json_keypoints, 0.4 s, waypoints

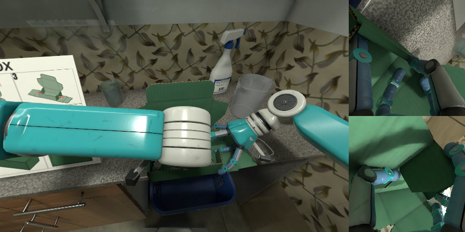R 370 -118 26, -9 70 -71, -8 70 71, 81, tips 0 -22 120, 70 0 121, 0 73 124, -65 0 123. L 361 60 69, 49 34 -80, -25 94 25, 11, tips 0 11 125, 77 0 123, 0 -13 123, -40 0 123. Base. Head 0 45. Camera 154 0 384, 71 0 -70, 0 -100 0
{"right": {"points": [380.8, -202.1, 110.7, 373.9, -153.2, -9.8, 366.1, -82.3, 61.8], "thumb": [0.0, -21.7, 120.0], "index": [69.8, 0.0, 120.9], "middle": [0.0, 72.8, 123.6], "ring": [-65.3, 0.0, 122.6]}, "left": {"points": [302.7, 18.7, 165.7, 357.3, 74.6, 73.3, 365.0, 45.4, 65.5], "thumb": [0.0, 11.4, 125.3], "index": [76.5, 0.0, 122.6], "middle": [0.0, -13.2, 123.2], "ring": [-39.8, 0.0, 123.1]}, "base": [0.0, 0.0, 0.000], "head": [0.001, 0.784]}

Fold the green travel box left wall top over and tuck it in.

{"right": {"points": [382.2, -203.7, 106.6, 374.5, -157.1, -16.2, 366.4, -81.6, 60.2], "thumb": [0.0, -27.8, 122.5], "index": [57.9, 0.0, 124.0], "middle": [0.0, 73.1, 123.4], "ring": [-51.0, 0.0, 124.6]}, "left": {"points": [306.8, 22.4, 153.8, 362.0, 71.3, 58.6, 366.5, 52.5, 53.7], "thumb": [0.0, -1.0, 112.9], "index": [76.3, 0.0, 123.0], "middle": [0.0, -13.0, 123.2], "ring": [-39.4, 0.0, 123.1]}, "base": [-0.1, 0.0, 0.000]}
